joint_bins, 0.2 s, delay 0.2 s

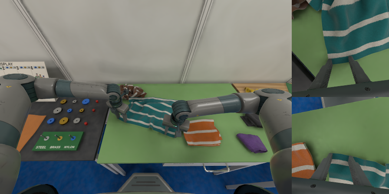R joints 70 40 -101 130 -117 82 112, 409 -154 816, 0 0 -100, 31 95 0, 50. L joints 80 37 -106 113 73 -72 52, 517 165 816, 1 0 -100, -46 -89 0, 51. Torso joints 744. Base. Head 0 48. Camera 135 0 1467, 67 0 -75, 0 -100 0

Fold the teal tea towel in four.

127 128 128 127 127 127 127 99 127 128 128 127 127 129 127 101 128 128 128 128 128 128
